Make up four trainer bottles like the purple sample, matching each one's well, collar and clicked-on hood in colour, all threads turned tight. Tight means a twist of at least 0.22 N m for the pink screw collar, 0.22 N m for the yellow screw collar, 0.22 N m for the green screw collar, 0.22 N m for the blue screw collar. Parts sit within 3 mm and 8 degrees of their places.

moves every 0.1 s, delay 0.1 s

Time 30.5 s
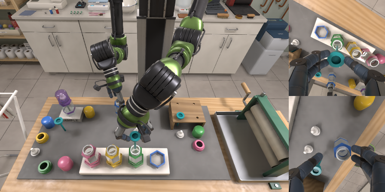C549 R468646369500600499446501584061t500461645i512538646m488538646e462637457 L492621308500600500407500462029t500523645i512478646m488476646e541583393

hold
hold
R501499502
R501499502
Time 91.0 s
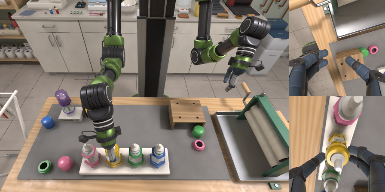C549 R470646307500600500457499590049t500467645i512532646m488532646e463612407 L593624374500600500464500407036t500527645i512473647m488474647e582634445

R501499502499438500500t500496500i500505500m500504500
R500498501499436499500i500503500
R501499501499435499500
R500498501500434499500
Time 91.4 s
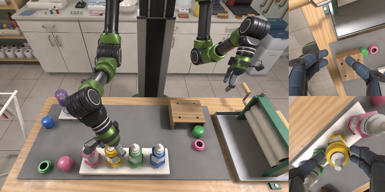C549 R470646308499600500414499551056t500463645i512536646m488536646e460608402 L593624374500600500464500407036t500527645i512473647m488474647e582634445

R500498502500434499500
R501498502500434499500
R501498502500438498500t500504500i500496500m500496500
R502498503500454498500t500505500i500495500m500495500
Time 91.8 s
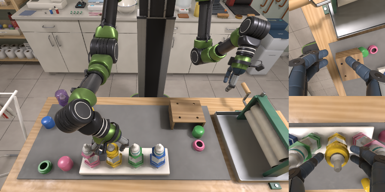C549 R470646307499600499404499474056t500463645i512536646m488536646e458591390 L593624374500600500464500407036t500527645i512473647m488474647e582634445

R501497503500472499500
R501498504500488500500t500505500i500495500m500495500
R500499502500500500500t500502500i500499500m500499500
R500500502500521500500t500511498i500492499m500492499
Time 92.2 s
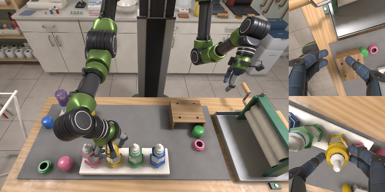C549 R471646308500600499412500452047t500468646i512531646m488532646e459584386 L593624374500600500464500407036t500527645i512473647m488474647e582634445

R500500501500541500500t500520494i500486497m500485497
R499500502500557500500t500523492i500482495m500482495
R500499502500564499500t500520494i500484496m500483496
R501499502500567499500i500483496m500482496
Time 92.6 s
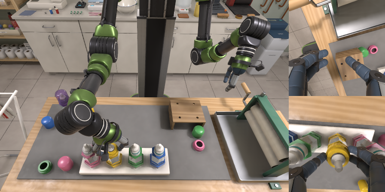C549 R470646307499600500400499501043t500471644i512531646m488531646e458597394 L593624375500600500464500407036t500527645i512473647m488474647e582634445

R501499501499568499500t500517495i500484496m500483496
R501499501499568499500t500516496i500485497
R500499501499569499500m500484497
R500499501498569499500t500515496i500486497m500485497
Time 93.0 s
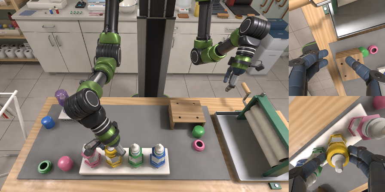C549 R470646307499600501427499568043t500470645i512530646m488531646e460609403 L593624374500600500464500407036t500527645i512473647m488474647e582634445

R500499500498565499500m500486497
R501498500498546500500t500515496i500487497
Rt500511498i500490498m500490498
R501498500499507500500t500504499i500497499m500496499
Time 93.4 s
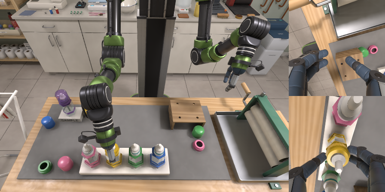C549 R470646307500600500475500597044t500470645i512530646m488531647e464613408 L593624375500600500464500407036t500527645i512473647m488474647e582634445

R500498500499495500500t500499500i500501500m500501500
R500499501500476500500t500498500i500502500m500502500
R500499502500458500500t500497500i500503500m500503500
R500499502500444500500t500496500i500504500m500504500
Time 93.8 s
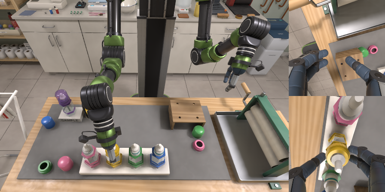C549 R470646307500600501458499591048t500467645i512533646m488533647e463612407 L593624374500600500464500407036t500527645i512473647m488474647e582634445

R500499502499438500500t500495500i500504500m500504500
R500498501499435499500
R501498501499435499500
R501498501499434499500
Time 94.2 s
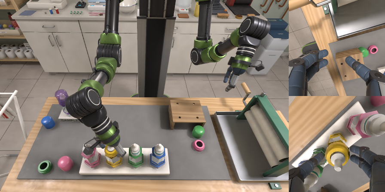C549 R470646308499600500410499543056t500463645i512536646m488536647e459606400 L593624374500600500464500407036t500527645i512473647m488474647e582634445

R500498501500434499500
R500498502500434499500
R501498502500438499500t500504500i500496500m500496500
R502498503501454498500t500505500i500495500m500495500
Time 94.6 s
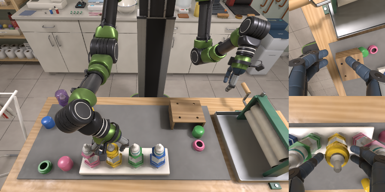C549 R470646307499600499404499474056t500463645i512536646m488536647e458591390 L593624374500600500464500407036t500527645i512473647m488474647e582634445

R502498503501472499500m500495500
R501498504501488499500t500505500i500495500m500495500
R500499503500497500500t500501500i500500501m500499500
Rt500509498i500494499m500493498
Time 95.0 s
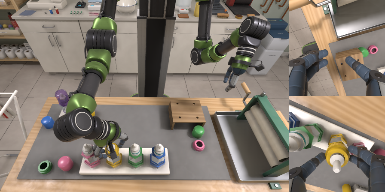C549 R471646308500600500412500452047t500468645i512531646m488532647e459582386 L593624374500600500464500407036t500527645i512473647m488474647e582634445

Rt500518495i500487497m500485496
Rt500523492i500482495m500480495
Rt500521494i500484496m500482496
Ri500483496m500481495
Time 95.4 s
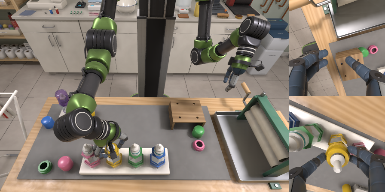C549 R471646308500600500412500452043t500471644i512530646m488531646e459583386 L593624374500600500464500407036t500527645i512473647m488474647e582634445

Rt500518495i500484496m500481496
Ri500485496m500482496
Rt500517496i500486497m500483496
Rt500516496m500484496
R500498503i500487497
Rt500516496m500485497
Ri500488497
Rt500515496
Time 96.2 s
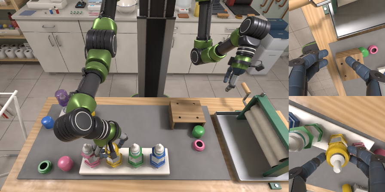C549 R471646308500600500412500452043t500470644i512529646m488531646e459583386 L593624374500600500464500407036t500527645i512473647m488474647e582634445

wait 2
R500499502500521500500
R500499502500541500500
R500499502500558500500
R500498502499564499500
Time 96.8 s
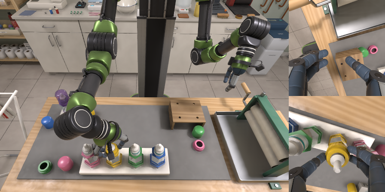C549 R470646307499600500405499468043t500470644i512529646m488531646e458589389 L593624374500600500464500407036t500527645i512473647m488474647e582634445

R501498502499567499500
R501498502499568499500
R501498501499568499500
R501499501499568499500
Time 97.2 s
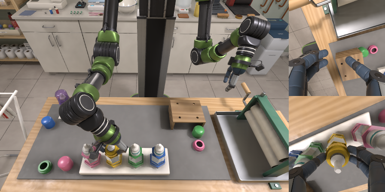C549 R470646307499600501411499546043t500470644i512529646m488531647e459607402 L593624375500600500464500407036t500527645i512473647m488474647e582634445

R500499501499568499500
R500498501499564500500
R500498500499546500500
Rt500511498i500491499m500489498
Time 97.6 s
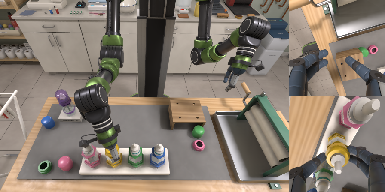C549 R470646307500600501464499593043t500470644i512529646m488531647e463613408 L593624374500600500464500407036t500527645i512473647m488474647e582634445

R500498501499507500500t500504499i500497499m500496499
R500498501499495500500t500499500i500501500m500501500
R500499502500476500500t500498500i500502500m500502500
R500499502500458500500t500497500i500503500m500503500
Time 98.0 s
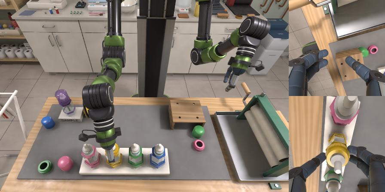C549 R470646307500600500473500596046t500469645i512531646m488532647e463613408 L593624374500600500464500407036t500527645i512473647m488474647e582634445

R500499502500444500500t500496500i500504500m500504500
R501499501500438500500
R501499501499435499500
R501498501499435499500t500498500i500502500
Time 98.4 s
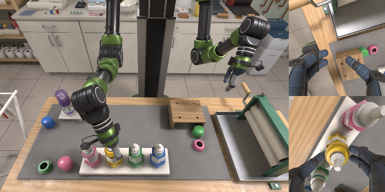C549 R470646308499600501424499565053t500465645i512534646m488536647e460608402 L593624374500600500464500407036t500527645i512473647m488474647e582634445

R500498501499434499500
R500498501500435499500t500498501
R501498502500434499500i500501500
R501498503500438499500t500504501i500496501m500496500
